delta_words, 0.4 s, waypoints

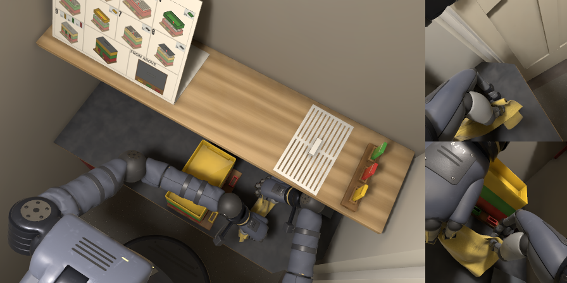R 209 1287 275, -8 100 5, -84 -9 53, 0, tips 16 44 122, 21 59 124, 4 58 124, -12 56 122, -28 58 110. L 162 1306 148, 0 100 0, -88 0 47, 0, tips 15 -31 124, 21 -44 124, 4 -44 124, -12 -47 122, -28 -49 109. Base. Camera 2115, 2 94 35, 100 -3 0

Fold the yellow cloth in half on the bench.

R left 14 up 30 away 10 tipaway 2 tipleft 3t500502500i500498499m500499500r500501500l500501500 L left 21 up 28 away 13t501490497i500504499m500501499l500500500
